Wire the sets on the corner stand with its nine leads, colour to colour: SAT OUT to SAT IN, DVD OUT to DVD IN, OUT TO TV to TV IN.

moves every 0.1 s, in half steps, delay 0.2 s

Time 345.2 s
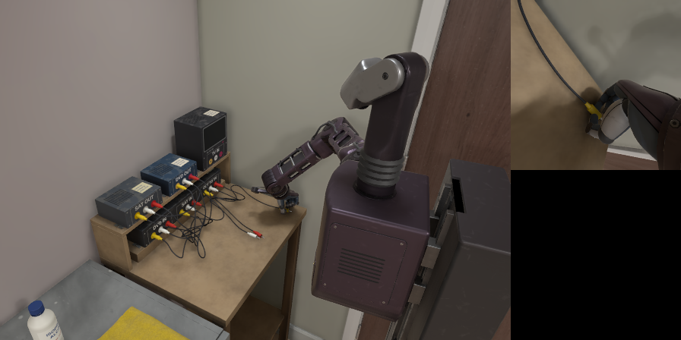C531 R531706519517598488546503589001t515528589i516548590m505537560r492534553l482533548e560614490

R499482497m500500497r500500498l501500498
R497474493498500499500t500505498i501494497r500500498
R488468477495502501500t501503499i501496498m500500498r500500498l500500498
R478468459492502505500m500500498r500500498
R466476436490502506500m500501498r500501498
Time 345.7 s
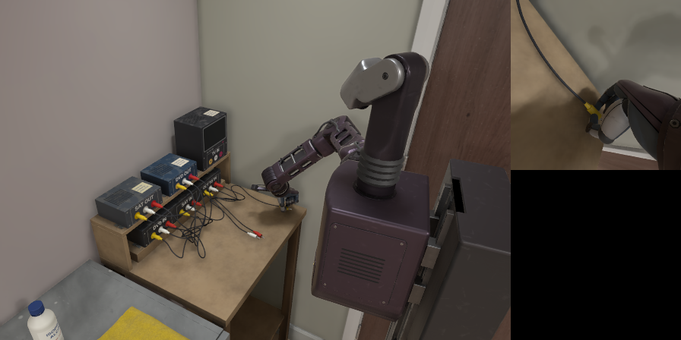C531 R530702518517598487546504589001t515528589i515547591m505537555r492533551l483533546e561613490

R458486422487502506500t500503499l500501499e483494501
R454498417487502506500t500504499e468494502
R456508422490504506500t500505498i501495497r500501499l500501499e460496501
R465518437t500506498i501494497l500501499e456506499
R477522456504502498500i501493497e457510498
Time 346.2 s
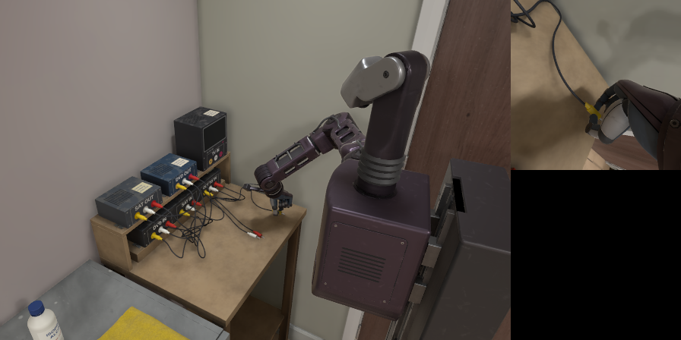C531 R521698502512597478547514587002t515528590i516547591m505538553r492534548l482534544e559611490

R488526477511500493500t501506498r499501499e454512496
R494524490515500490500e450510494
R498520496514500492500e457508493
R499514497510500494500e473504495
Re483502497
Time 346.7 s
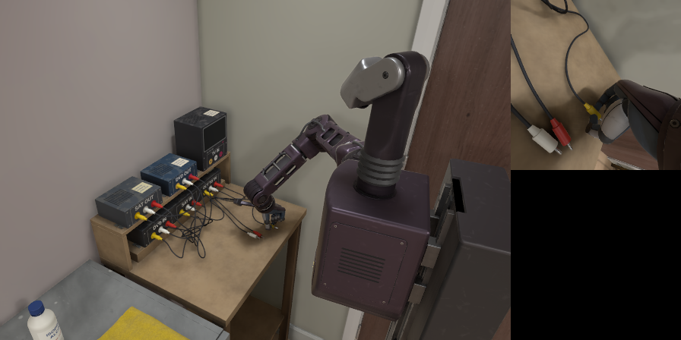C531 R516703492514597482549509587002t515528590i516547592m505538553r491536547l482535543e547613490

hold
hold
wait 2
Rt500503499i500497498
Rt499500500i500499500
Rt500498500i500502500
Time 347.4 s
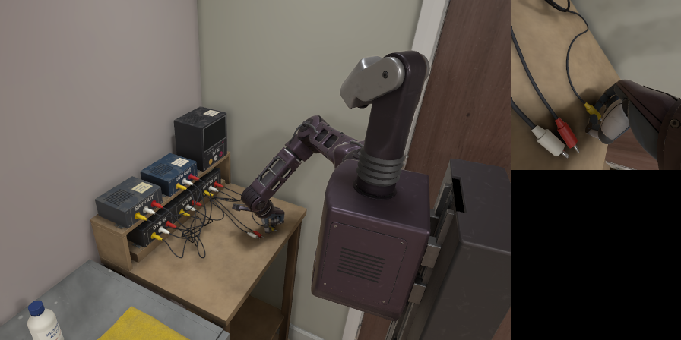C531 R516705492517598487549504587002t515528590i516547592m505538553r491536547l482535543e543613489

Rt500496500i500504500
Rt500494501i499508500m500499502r500500501l500500501
Rt500496500i499507500m500499505r501497503l501498504
Rt500499500m500499506r500498505l500499503
Rt500502500m500500506r500499503l500499504
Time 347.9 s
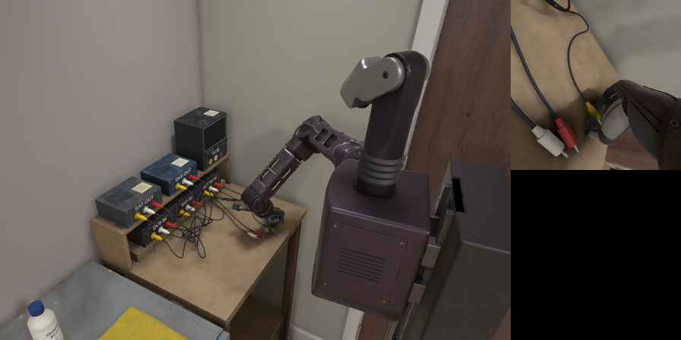C531 R516705492517598487549504587009t514523591i515551592m505538553r491536547l481535543e543613489

R501496498m500500504r500500502l500499503
R501490498t500501500m500500503r500500502
R499480497499496502500l501499502e507482504
R498470499498490503500r500500502l501500501e515472506
R498462499494474506500r500500502l501500501e534468509
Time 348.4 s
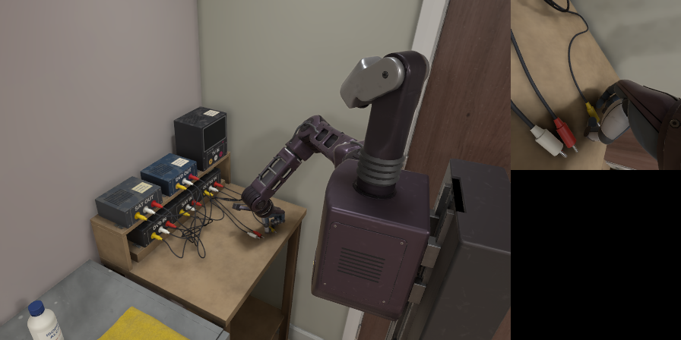C531 R516705492517598487549504587010t514523591i514556592m505537561r492533552l482533548e543613489

R497458501489456510500l500500501
R496458500484434516500r500500501
R496464500480416518500e612490499
R493472500478404517500e617498491
R491478504481398517500e605498484
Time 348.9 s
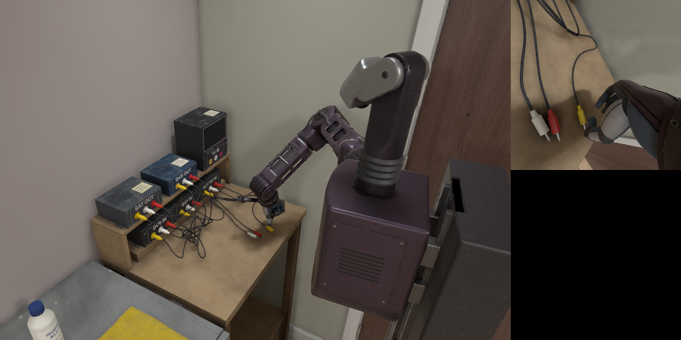C531 R515695493514598484519514597010t514523591i514556592m505537562r492533555l482533550e555606491

R491484504481396517500
R490492501482394515500
R488496500484398511500
R488500500485408510500
R488500500486416508500
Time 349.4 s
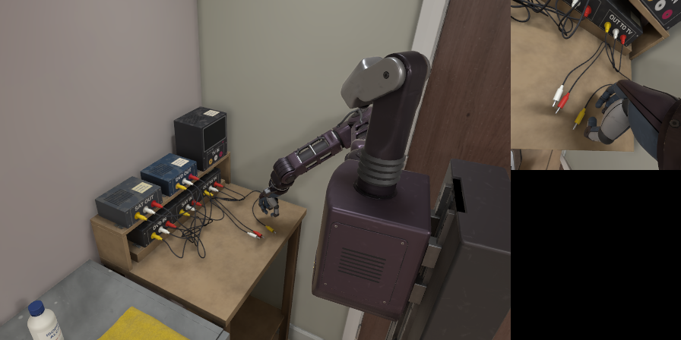C531 R513690493518596479434527570010t514523591i514556592m505537562r492533555l482533550e578605488

R488502500487418506500
R489502498485418505500
R489504498484414504500
R488508500481406505500
R488512500477400503500
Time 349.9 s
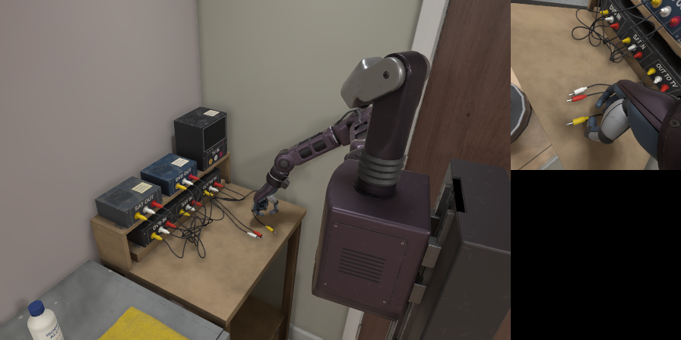C531 R511691494526595484404527500010t514523591i514556592m505537562r492533555l482533550e575605489

R488516500477402503500
R491516499481416500500
R496516500487436499500
R498514499491458499500e444518492
R500512500496478500500
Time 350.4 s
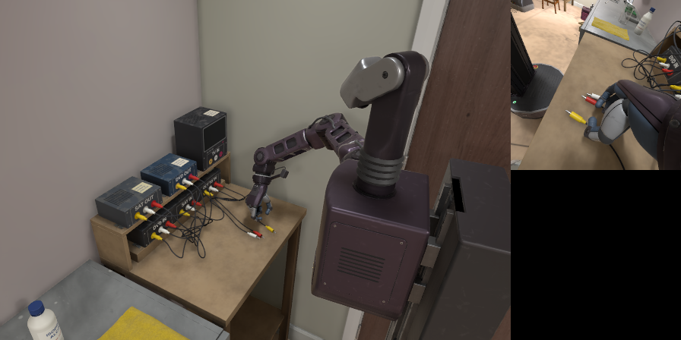C531 R509694495534594492436517426010t514523591i514556592m505537562r492533555l482533550e554612490

R500506500
hold
hold
hold
hold
hold
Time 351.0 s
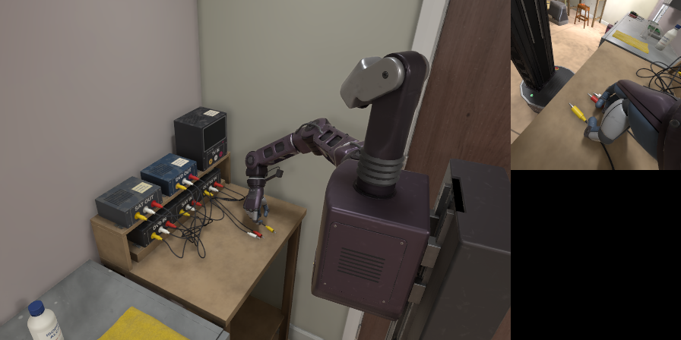C531 R509697495536593495452514414010t514523591i514556592m505537562r492533555l482533550e546615489

R508506495496512502500
R514514492491526507500
R525522489488538509500
R529526487487542511500
R523526488489534510500
R514524492494522506500
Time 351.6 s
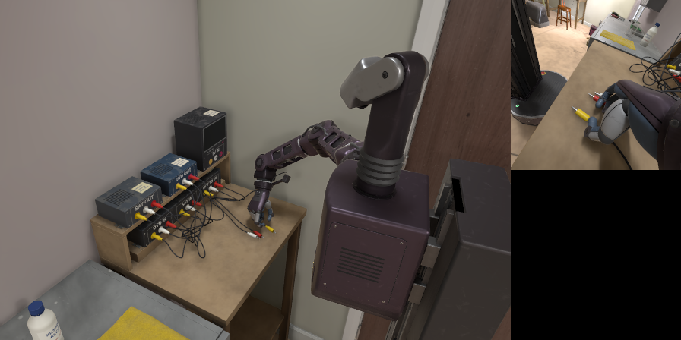C531 R512700493530594482435506424010t514523591i514556592m505537562r492533555l482533550e551617489

R505520496498512503500
R501514498
R499508497
hold
hold
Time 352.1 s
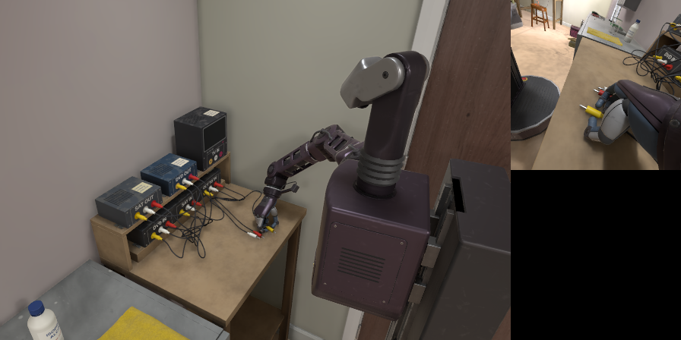C531 R514706492522594474424500435010t514523591i514556592m505537562r492533555l482533550e556620489

R501500498i500499500
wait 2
Rt500504500i500495500
hold
Rt500504500i500495500
Ri501495500
Rt500502500i501495500
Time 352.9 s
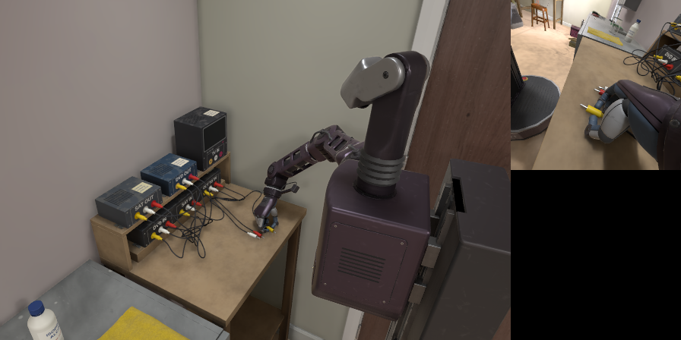C531 R514706492522594475424500434005t515526590i515551592m505537562r492533555l482533550e556620489

Rt500497500i500499500
Rt500503498i500496497m500500499l500500499
Rt501509495i502492494m500500497r500500498l501500498
Rt501513494i502489493
Rt501507497i501494497m500500497r500500497l501500498
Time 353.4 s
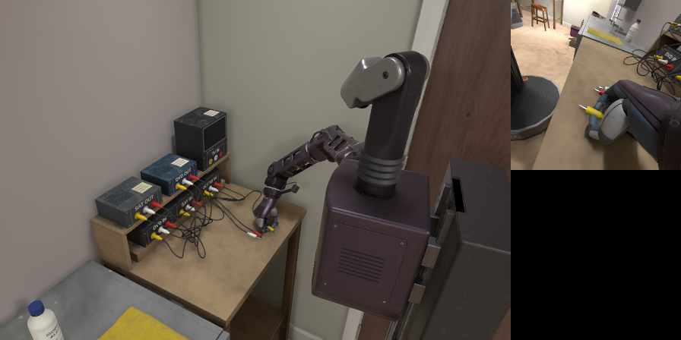C531 R514706492522594474425500434002t515527590i515548591m506537562r492533555l482533550e556620489

R499498497t501504499i499496499m500500497l501500498
R499496497r500500498e505504499
R499490497i500495498m500500497r500500498l500500498e509504501
R499482497500502500500t501506498i501494497r500500498l500500498e512498503
R493470500502510497500
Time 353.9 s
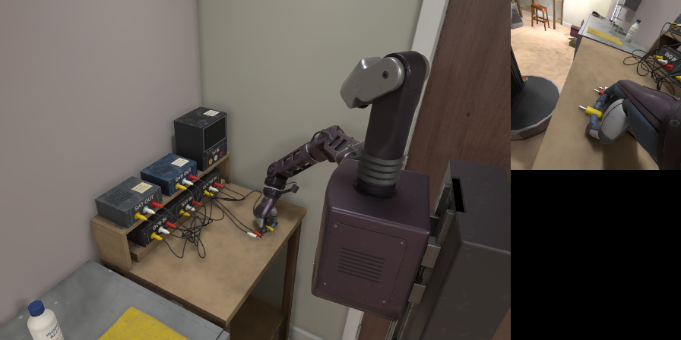C531 R514706492522594474424500434001t515528590i516547592m506537557r492533551l483533547e556620489

R485458502505524491500m500500498r500501498l500501498
R471450501507542484500
R458444500507562476500
R445440502505578475500t501507497i500492496m500501499r500501499l500501499
R439438505504590477500t502509496i501491495
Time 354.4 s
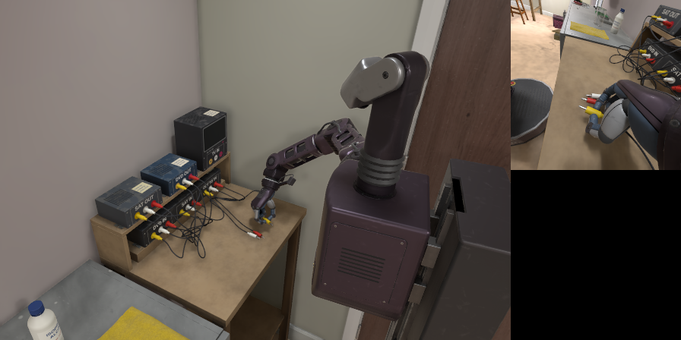C531 R510696492525593473412509453001t515528590i516547592m506537554r492534549l482534544e562615490

R441440514501596482500t502510495i502490495
R447440527497602489500t502512495i502489494r499501499l500501499
R457438542496602495500t501513494i502488493
R467438555498602499500i502488492
R473438565497602501500t502513493r500501500
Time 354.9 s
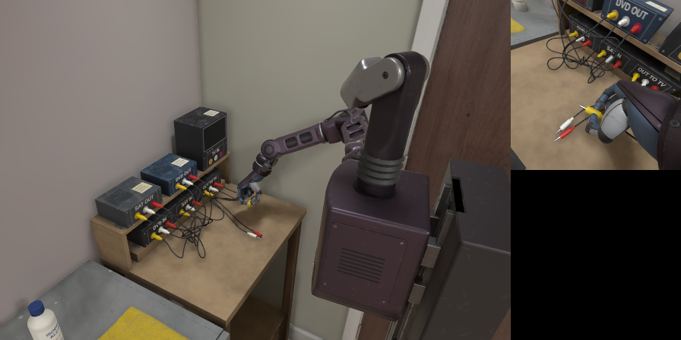C531 R495681497510590458409525532001t515529590i517547592m506538553r492535547l482535543e568607490

R477442570497602501500
R474448571497604501500
R470458566499604502500e467490508
R465472558496600502500e445492509
R461484546496592502500e429492509
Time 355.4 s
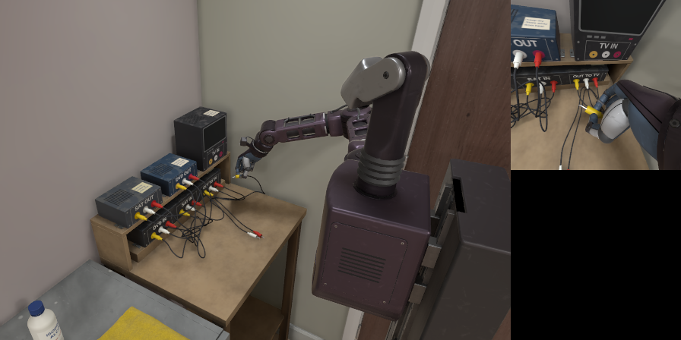C531 R487666514472589464468527591001t515529590i516547592m506538553r491536547l482535542e571604490

R459496538495582501500e421502504
R456506532496566500500e418504500
R457514526497548501500
R463514520500530500500
R471512513500518500500t502511495i502489494
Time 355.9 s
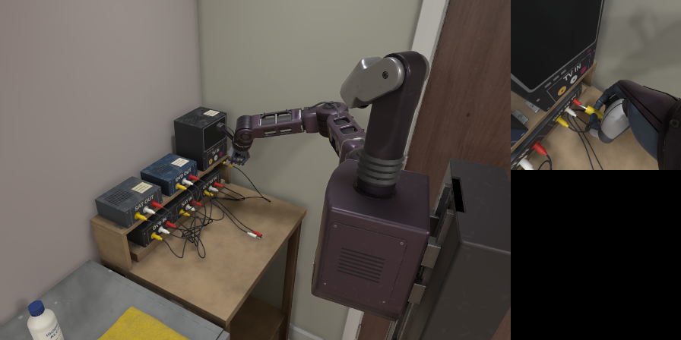C531 R476664527453587488535531588001t515529590i516547592m506538553r491536547l482535542e554603491

R482508508500512500500t501507497i501493496m500500499r500500499
R489504503t501505498i501494497
hold
hold
R501498498
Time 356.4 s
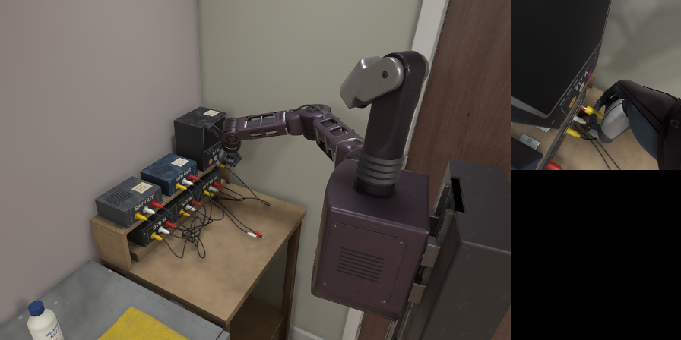C531 R470666530451587494546531583001t515528590i515547592m506538552r492536547l482535542e542604490

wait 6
R502498497
hold
hold
hold
R497498501499500497500
R491498504499500495500
R488498504499500495500
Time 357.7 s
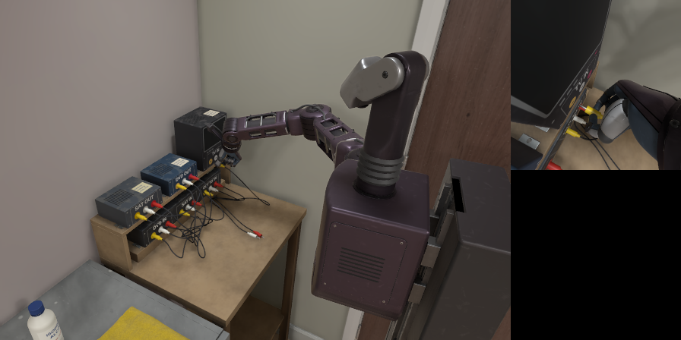C531 R470666530451587494546531583002t515528590i515547592m506538552r492536546l482535542e542604490

R489498503
R492498502
R495498501
hold
R498498499500500500500
